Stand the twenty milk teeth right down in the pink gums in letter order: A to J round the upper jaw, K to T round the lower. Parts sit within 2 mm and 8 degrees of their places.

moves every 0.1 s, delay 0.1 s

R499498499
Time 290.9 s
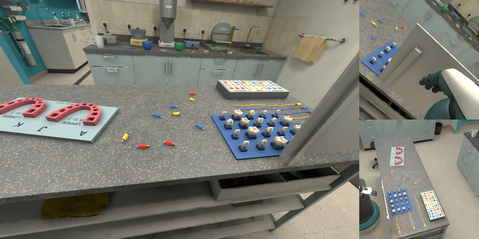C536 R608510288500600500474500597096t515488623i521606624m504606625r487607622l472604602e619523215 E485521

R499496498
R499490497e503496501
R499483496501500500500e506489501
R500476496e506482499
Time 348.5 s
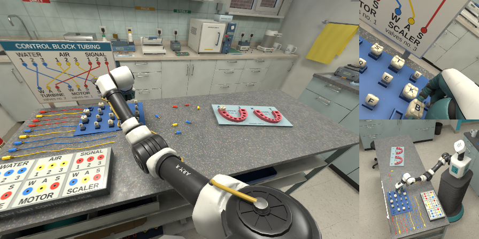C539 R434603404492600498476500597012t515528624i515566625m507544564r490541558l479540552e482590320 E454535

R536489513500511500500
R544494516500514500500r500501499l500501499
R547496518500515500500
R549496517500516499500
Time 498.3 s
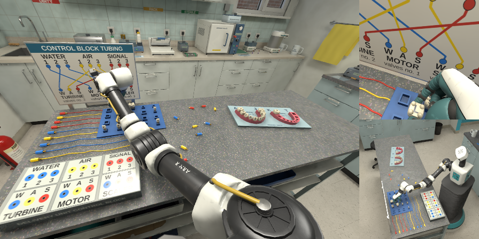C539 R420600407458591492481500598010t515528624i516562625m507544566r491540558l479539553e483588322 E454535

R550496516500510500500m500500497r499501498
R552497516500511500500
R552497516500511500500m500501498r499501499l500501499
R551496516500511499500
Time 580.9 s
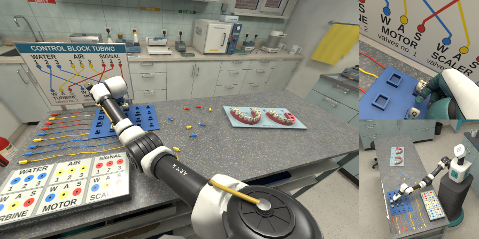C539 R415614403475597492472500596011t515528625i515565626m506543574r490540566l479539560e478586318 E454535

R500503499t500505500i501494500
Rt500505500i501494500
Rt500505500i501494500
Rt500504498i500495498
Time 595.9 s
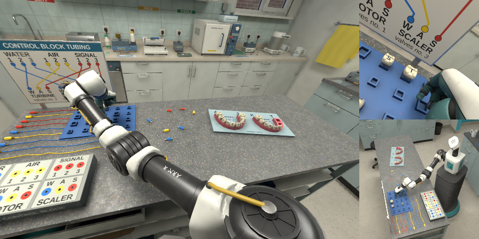C539 R412607396492600499485500599023t515520624i515573625m507543574r490540566l478539559e470580312 E454535

B511514526
hold
hold
hold
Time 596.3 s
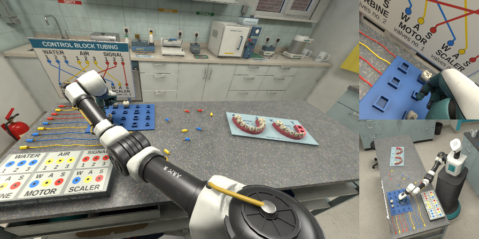C539 R412607396492600499485500599023t515520624i515573625m507543574r490540566l478539559e470580312 E454535

hold
hold
hold
hold
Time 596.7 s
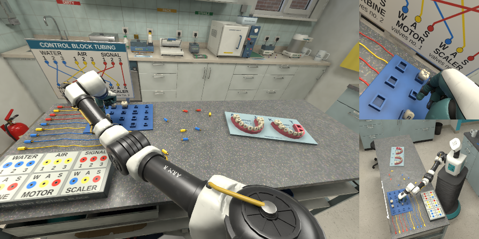C539 R411607396491600499485500599023t515520624i515573625m507543574r490540566l478539559e469580312 E454535

hold
hold
hold
R502502499t500504500i500495500
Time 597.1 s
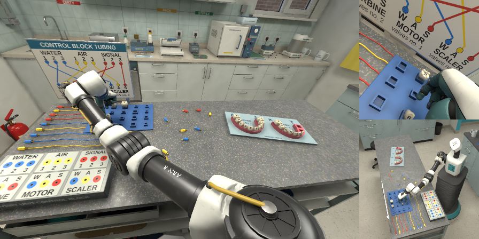C539 R411607396491600499485500599023t515520624i515573625m507543574r490540566l478539559e469580312 E454535

R503507500
R503513500t499504500
R501517499t499504500i499495500
R500514498i500495500
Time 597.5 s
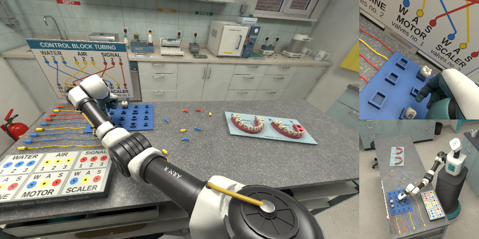C539 R412611397491600499485500599017t515524624i516569625m507543574r490540566l478539559e470582312 E454535

R500509498t500503500i500495500
R500503498t500504500i500494500
Ri500495500
Rt500504500i500494500
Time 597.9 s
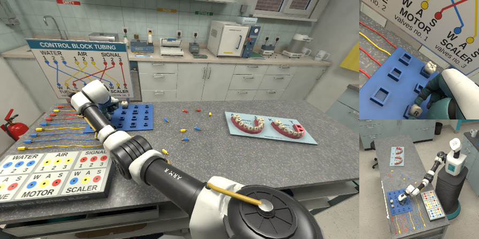C539 R412616397491600499485500599009t515529624i515562626m507543574r490540566l478539559e470584312 E454535

Rt500504500i501494500
Rt500501500i500498500
Rt501505499i501494498m500500499
R500497499t501511497i502488495m500500497r500500497l501501498
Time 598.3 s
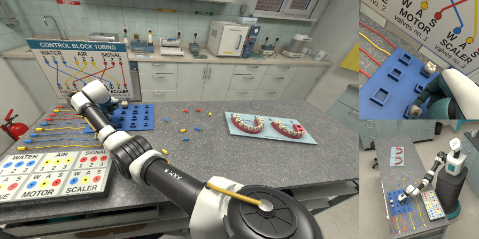C539 R412616397491600499485500599007t515529625i516559626m507543574r490540566l478539559e470584312 E454535

R500491499t502516495i503484494
R501484499m500500497r500500497l501501497
R502476499t502517495m500500497r500500497l501500498
R504471499t501516495i502484494m500500497r500500497l500500498
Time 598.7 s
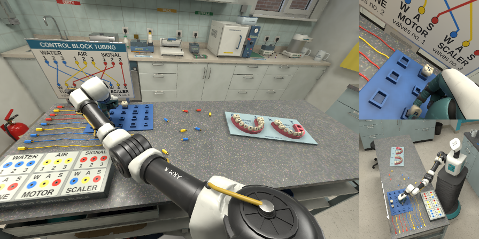C539 R412612397491600499485500599005t515531624i516558625m507543571r490540563l479540557e470583312 E454535

R510472502500499500500m500500497r500500497l500500498
R518476506500497500500
R529483511500494500500m500500497r500501497l500501498
R539489515500493500500
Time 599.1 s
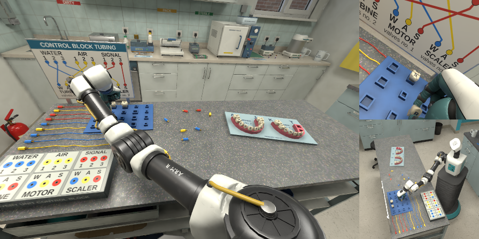C539 R420601400491600499481500598005t515531624i516558625m507544568r490540560l479540554e473582316 E454535

R546493518500492500500
R549495519500491500500t502515495m500500497r500501498l500501498
R552496518500490500500
R553496517500490500500
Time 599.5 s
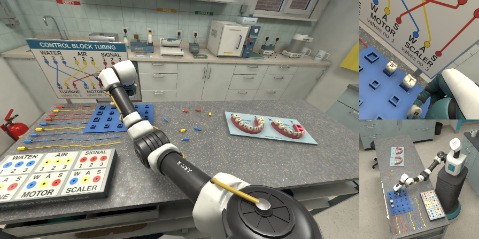C539 R438599407491600498470499595005t515531624i516558625m507544565r490541557l478541552e483587322 E454535

R552496516500490500500m500501498r499501499l500500499
R552497516499490500500
R553497514499491500500
R554497512500491500500
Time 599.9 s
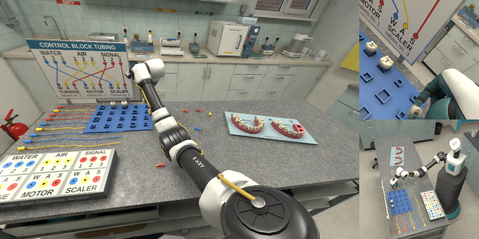C539 R460599415492600496455500590005t515531624i516558625m507545563r490542556l478542551e500590331 E454535

R554498510500490500500
R554498509500490500500
R554498506500490500500
R555498504500490500500
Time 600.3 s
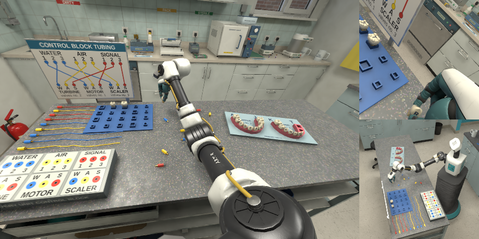C539 R487599420493600495441500581005t515531624i516558625m507545562r490542556l478541551e527589337 E454535

R555499503500491500500
R555499501500491500500
R556500499500490500500
R555500497500490501500
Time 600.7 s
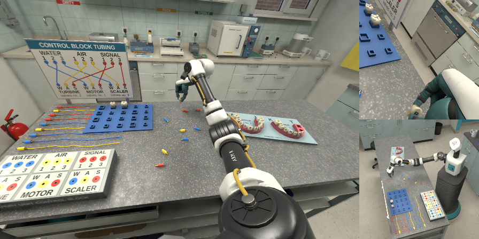C539 R511599421494600494430500571005t515531624i516558625m507545562r490542556l478541551e549583337 E454535

R555500495500491501500
R555501494500491500500
R554501493500490500500
R554501492500490500500
